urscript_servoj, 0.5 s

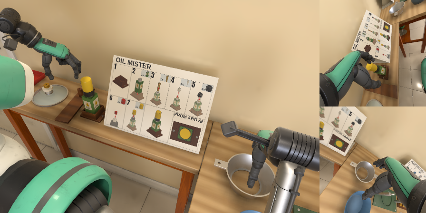R joints -23 68 75 113 84 -98 1, 352 -510 246, 0 0 -100, 100 0 0, 96, tips 15 -12 123, 21 106 124, 4 106 125, -13 107 122, -28 104 102. L joints 122 70 -86 123 108 -71 5, 414 156 257, 1 1 -100, -63 78 0, 68, tips 14 -5 124, 24 -88 125, 6 -88 125, -10 -40 66, -21 -39 60. Torso joints 231. Base. Camera -27 -414 705, 67 30 -68, 43 -90 3
servoj([-0.4037, 1.1790, 1.3042, 1.9697, 1.4728, -1.7068, 0.0195]) # right
rq_move(0) # right
set_thumb([0.015, -0.012, 0.123]) # right
set_index([0.021, 0.106, 0.124]) # right
set_middle([0.004, 0.106, 0.125]) # right
set_ring([-0.013, 0.107, 0.122]) # right
set_little([-0.028, 0.104, 0.102]) # right
servoj([2.1346, 1.2299, -1.5007, 2.1443, 1.8921, -1.2396, 0.0836]) # left
rq_move(74) # left
set_thumb([0.014, -0.005, 0.124]) # left
set_index([0.024, -0.088, 0.125]) # left
set_middle([0.006, -0.088, 0.125]) # left
set_ring([-0.010, -0.040, 0.066]) # left
set_little([-0.021, -0.039, 0.060]) # left
set_torso([0.231])
set_base([0.000, 0.000, 0.0000])

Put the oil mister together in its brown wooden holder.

halt
